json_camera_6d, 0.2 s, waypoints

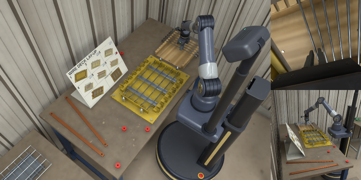R 368 -333 1871, 0 58 81, 60 -65 47, 15. Base. Camera 2220, 0 -58 -81
{"arm": {"position": [0.368, -0.333, 1.871], "rotation": [-0.800, -0.491, 0.345, 0.600, -0.650, 0.466], "gripper": 0.015}, "base": [0.000, 0.000, 0.000]}

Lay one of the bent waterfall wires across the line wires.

{"arm": {"position": [0.367, -0.333, 1.873], "rotation": [-0.800, -0.492, 0.344, 0.600, -0.651, 0.465], "gripper": 0.000}, "base": [0.000, 0.000, 0.000]}
